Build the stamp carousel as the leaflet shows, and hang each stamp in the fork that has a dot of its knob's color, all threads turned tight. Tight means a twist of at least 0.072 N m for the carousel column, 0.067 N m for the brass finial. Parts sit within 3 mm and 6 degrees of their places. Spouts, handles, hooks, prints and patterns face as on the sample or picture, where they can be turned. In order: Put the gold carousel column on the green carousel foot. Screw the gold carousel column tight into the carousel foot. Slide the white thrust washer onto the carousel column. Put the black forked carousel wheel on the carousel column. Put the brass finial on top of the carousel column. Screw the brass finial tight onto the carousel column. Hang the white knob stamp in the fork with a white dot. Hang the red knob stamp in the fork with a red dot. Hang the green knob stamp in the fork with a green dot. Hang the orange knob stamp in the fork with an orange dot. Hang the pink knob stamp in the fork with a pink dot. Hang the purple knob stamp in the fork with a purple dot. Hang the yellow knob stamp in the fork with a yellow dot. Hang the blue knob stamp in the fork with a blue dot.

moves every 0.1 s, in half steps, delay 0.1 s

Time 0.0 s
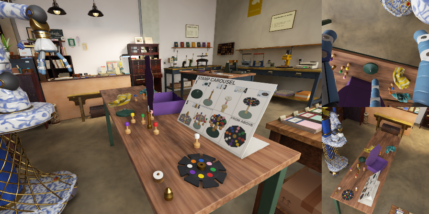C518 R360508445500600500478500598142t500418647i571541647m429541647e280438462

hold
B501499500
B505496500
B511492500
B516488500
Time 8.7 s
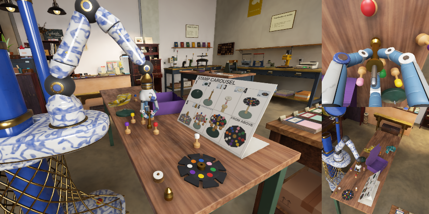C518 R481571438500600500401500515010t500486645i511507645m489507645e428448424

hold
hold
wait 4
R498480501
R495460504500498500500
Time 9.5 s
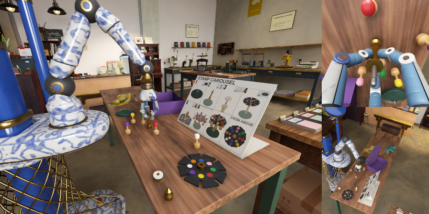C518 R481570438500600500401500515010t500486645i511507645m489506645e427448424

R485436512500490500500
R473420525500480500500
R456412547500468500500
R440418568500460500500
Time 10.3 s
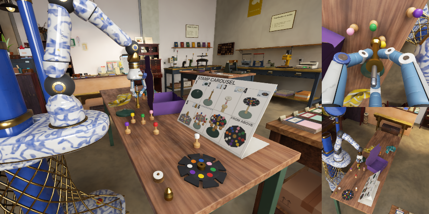C518 R461546462501600500404501474010t500486645i511507645m489506645e405440421

R421516606501460502500
R421516606501458502500
R419516606501458502500
R422516603501458502500e509512550
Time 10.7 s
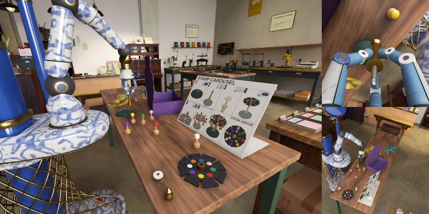C518 R444549484501600499415500447010t500486645i511507645m489506645e407441428

R431522589503462501500
R446526570503468501500
R469530542503482501500
R486532518501492502500
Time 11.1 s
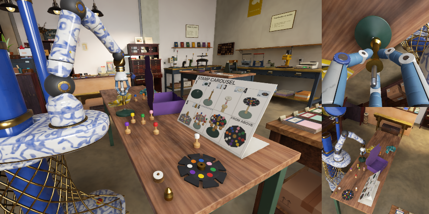C518 R433555499500600499429500430010t500486645i511507645m489506645e409444437

R497520503
R500508500
hold
hold
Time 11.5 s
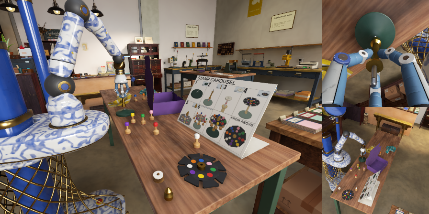C518 R433558499500600500430500429010t500486645i511507645m489506645e410445439

R502506499503500497500t500516491i482491489m517489489
R502514499503500492500
R499516498504500494500
R500514500
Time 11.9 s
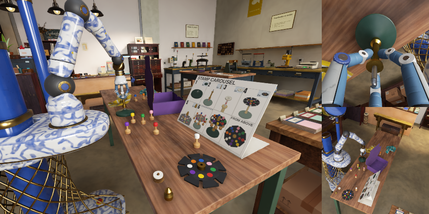C518 R433560499503600502430503429010t500487645i511507645m489507645e410445439

hold
hold
hold
R500502500
R500506500
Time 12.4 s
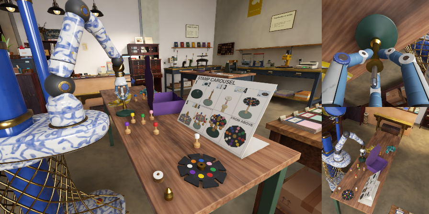C518 R433561499503600502430504429010t500487645i511507645m489507645e410446440

R500510500
R499508498
hold
hold
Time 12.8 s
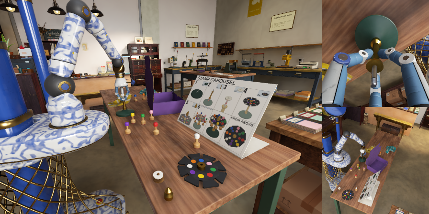C518 R433563499503600502430504429010t500487645i511507645m489506645e411446441

R498502501500526500500t500514493i486493492m514491492
R498502501500556500500t500512494i488494493m512492493
R498502501498584501500t500511495i489495495m510493494
R498502501498600501500t500510495i490495495m509494495
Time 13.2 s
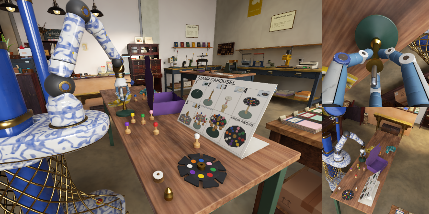C518 R433563499504600501414504449010t500486645i511507645m489507645e409446442

R501502502498608501500i491496495
R501504502500610500500t500509495m508494495
R501504502500610500500i491496496m508494496
R500502500500610500500t500508496m507494496
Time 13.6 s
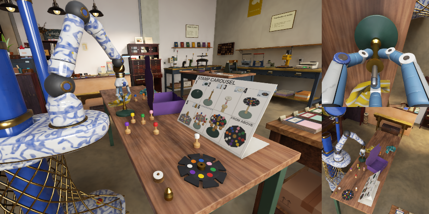C518 R433563499504600498403504523011t500487645i512507645m489507645e407447444

R501502502498610501500e484506519
R501504502498610501500i491496496
R501504502500610500500
R502502499500610500500m507495496
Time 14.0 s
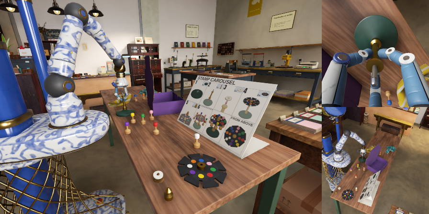C518 R433563499501600496447504585011t500486645i511507645m489507645e404447447

R502502499500610500500i492497496
R502504499500610500500
R502504499500610500500
R502502499499610503500e483504513
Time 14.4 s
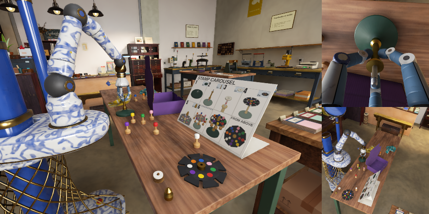C518 R433563499499600497522503598011t500486645i512508645m489507645e402448449

R502502499501610502500
R502504499500610500500
R503502497500610500500
R501502497500610500500
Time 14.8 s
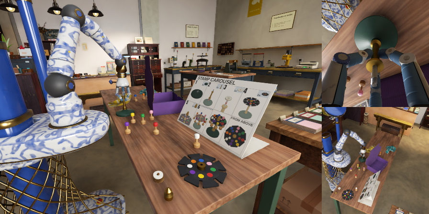C518 R433563499496600499584504554011t500486645i512507645m489507645e398448450

R501502497500610500500
R501504497498610501500
R501504497498610501500e475504512
R501502497500610500500
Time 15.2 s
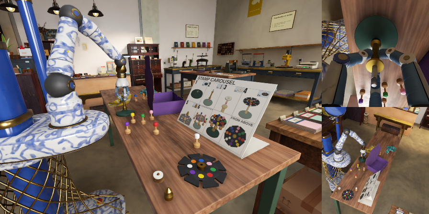C518 R433563499496600502598504479011t500486645i512507645m489507645e394448451

R501502497500610500500
R501504497500610500500
R499504498500610500500
R499502498500610500500e462512517
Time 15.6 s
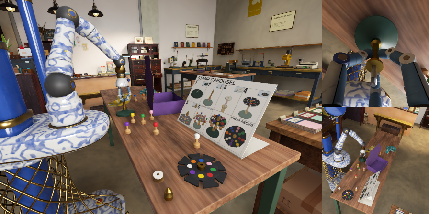C518 R433563499499600504555504416011t500486645i511507645m489506645e389449452

R501502497500612500500
R499504498497612499500
R499504498498610501500
R502504499500606500500
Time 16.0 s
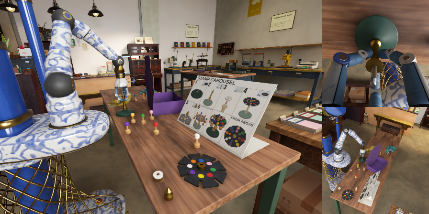C518 R433563499502600503479504402011t500486645i511507645m488506645e380452457

R502504499500594500500
R501504497499574498500i494497497m507496497e453534533
R502502499499544498500
hold
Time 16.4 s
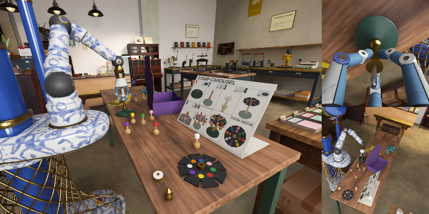C518 R433563499504600502428504431011t500487645i510508645m488507645e372457461

hold
Ri494495497m508495496
R501504497t500506497i496496498m506496497
R501502497t500502499i498499499m502499499e494508507
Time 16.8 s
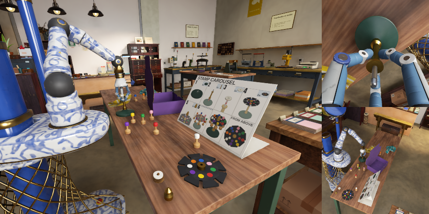C518 R433563499504600502425504433011t500487645i511508645m488507645e372457462

R501500497498498501500t500499500i500501500m499500500e490510508
R501500497498494501500t500499500i501501500m499501500e490510508
R501500497500492500500t500498500i502501500m499501500e492506507
R500500500500488500500t500498500i503501500m499501500e499502503
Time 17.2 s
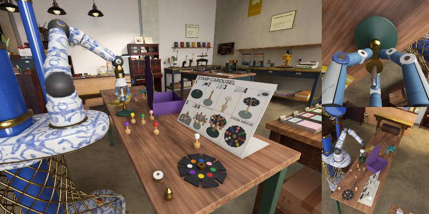C518 R433563499504600502428504431015t500485645i511509645m485508646e370459463

R500500500500480500500t500495500i505502500m496503500
R500500500501466502500t500494500i506502501m495503500
R500498500499454503500t500495501
R500498500498438501500t500497501i504501501m498501501
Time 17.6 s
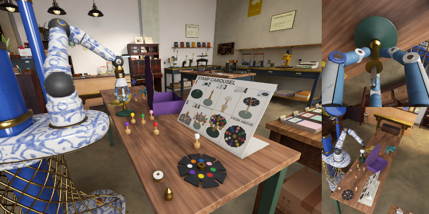C518 R433563499502600502445503416026t500479646i517511646m481511646e373457462

R502498499498426501500
R502498499499412503500
R503498501496400501500
R500498500496394501500
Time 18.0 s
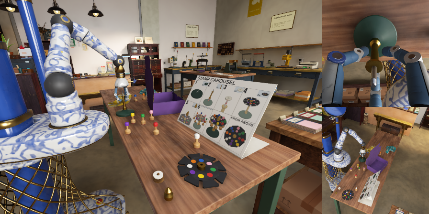C518 R433563499500600501504501400029t500478646i519512646m481511647e380453458

R498498501498394501500m499500500
R500498500500394500500
R500498500500394500500
R500498500500394500500
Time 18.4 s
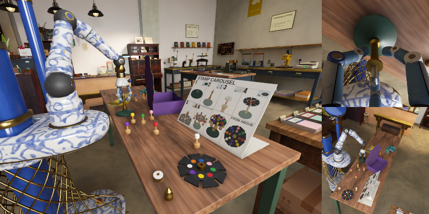C518 R433563499500600500572500431030t500478646i519512646m480511647e387450454

R500498500500394500500
R500500500500394500500
R500500500500394500500
R500500500500394500500e518496491
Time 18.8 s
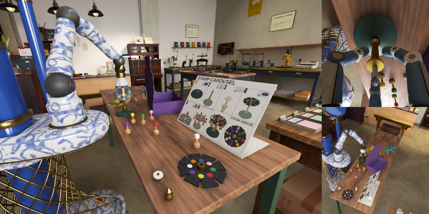C518 R433562499500600500600500500030t500478646i519512646m480511647e393448451

R500500500500394500500
R500500500500394500500
R500498500500394500500
R499498498500394500500
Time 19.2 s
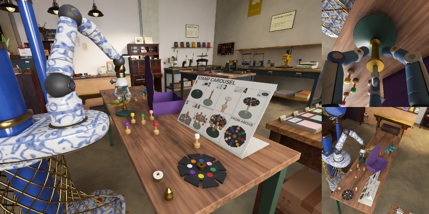C518 R433562499500600500572500569030t500478646i519512646m480511647e397447449

R500500500500394500500
R500500500500394500500
R500500500500394500500t500502500i499499500m503499500e513498495
R500500500500394500500t500502499i498498499m504498498
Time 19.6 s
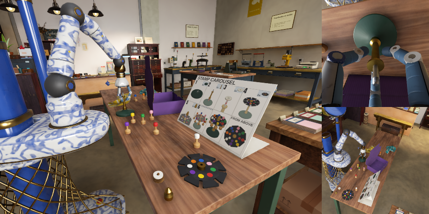C518 R433562499500600500504500600029t500478646i519512646m480511647e400447447

R500500500500394500500t500505498i494496498m508496497
R500498500500394500500t500500501i501500500m501500500
R500498500500396500500t500502499i498499499m503498499
R500500500500410500500t500499501i501501502m498501502
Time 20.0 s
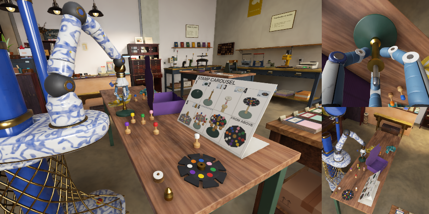C518 R433562499500600500434500575022t500480646i517510645m485509645e404446445

R500500500500428500500t500501500i498499500m501499500
R500500500500454500500t500500501i501500501m499500501
R500498500500476500500t500504501i497498501m503498501
R499500498500494500500i497498501
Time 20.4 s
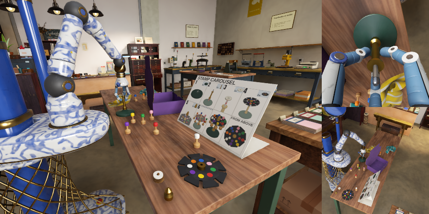C518 R433562499500600500411500546021t500482647i516509646m485509646e406446445

R499500498500508500500t500505500i496498500m504498500
R500500500500532500500t500505500i495497500m504498500e489500504
R500500500500556500500t500503499i496498498m505497498
R500500500500580500500t500505497i493496496m508494495
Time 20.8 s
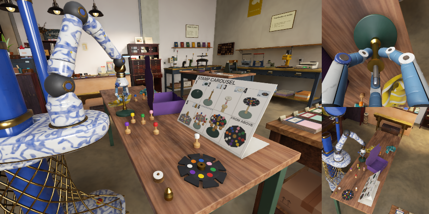C518 R433562499500600500422500563013t500486647i513507647m488508647e404446445

R500500500500596500500t500506496i491496495m509494494
R500500500500604500500t500507496i491495495m509494494
R500498500500606500500i490495494m510493494
R500498500500606500500t500507496
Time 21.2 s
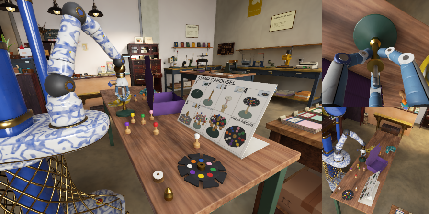C518 R433563499500600500483500599011t500486646i512506646m488507646e401447447

R500498500500606500500e478502510
R502498499500606500500
R502498499500606500500
R501498497500606500500
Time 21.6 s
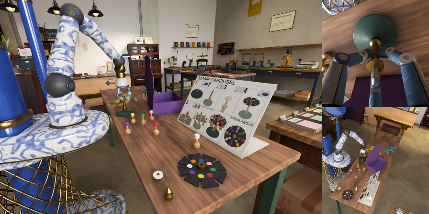C518 R433563499500600500556500583011t500486646i512506646m489507646e397447449

R499498498500606500500
R500498500500606500500
R502498499500606500500e477506513
R502498499500606500500
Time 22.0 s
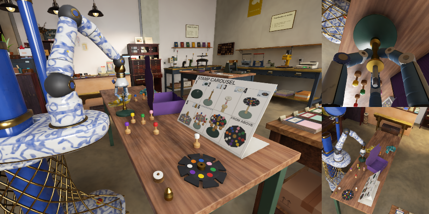C518 R433563499500600500598500521011t500486646i512506646m489507646e394448451

R500498500500606500500i490497495m508494495
R500498500500606500500
R502498499500606500500e473508514
R502498499500606500500
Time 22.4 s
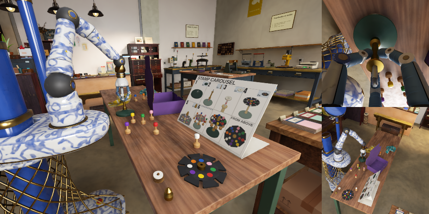C518 R433563499500600500585500447011t500486646i512506646m488506646e389450454

R501498497500606500500
R501498497500606500500
R502498499500606500500e467516519
R502498499499606498500
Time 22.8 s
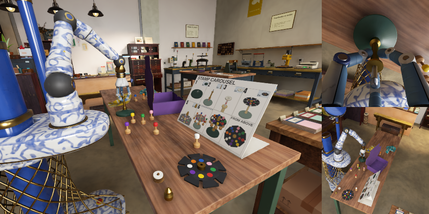C518 R433563499499600500525500403011t500486646i511506645m488506646e383452457

R502498499499606498500
R502498499500606500500i492496496m510494494
R502498499500604500500
R502500499500590500500
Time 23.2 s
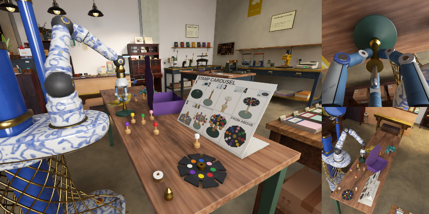C518 R433563499500600500451500413012t500486646i511507645m487506646e376456462

R502500499500570500500
R502498499500540500500t500507497i493494496m511494494
hold
hold
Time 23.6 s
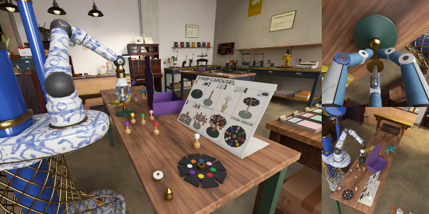C518 R433563499500600500425500434011t500487646i511507646m487507646e373459464

hold
Rt500503498i496497498m506496497
R502498499500494500500t500500499i499500500m500499500
R502498499500484500500t500499500i501500500m499500500
R502500499500472500500t500498500i502501500m499501500
R501500497500450500500t500498500m499501499
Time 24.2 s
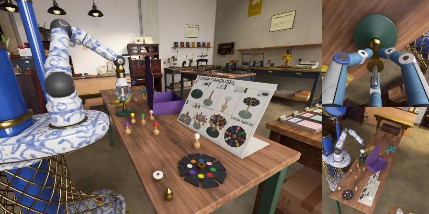C518 R433563499500600500430500429014t500485646i512508646m485508647e374458463

R499500498500428500500t500497500i503501500m498501499
R500500500500408500500i502501500m498501499e524482484
R500500500500396500500i502501500m498501500
R500500500500390500500t500498500i502501500
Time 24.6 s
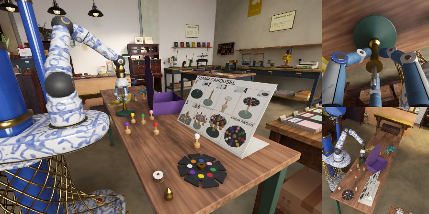C518 R433563499500600500478500403020t500482646i515509646m483509646e379454460

R499498498500390500500t500498501m500501501
R500498500500390500500
R498498501500390500500i501500500
R500500500502390499500
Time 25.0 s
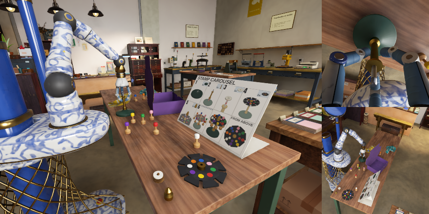C518 R433563499500600500554500416023t500480647i516510646m483510647e386451455

R500500500500390500500e524490484
R500498500500390500500
R498498501500390500500
R499500498500390500500
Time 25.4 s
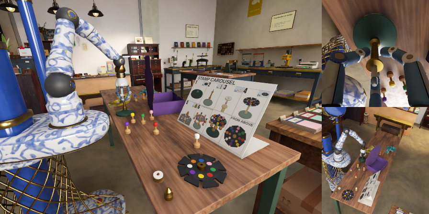C518 R433563499500600500598500480023t500480647i517509646m483510647e392448452

R500500500500390500500
R500500500500390500500e518496491
R500498500500390500500
R500498500500390500500
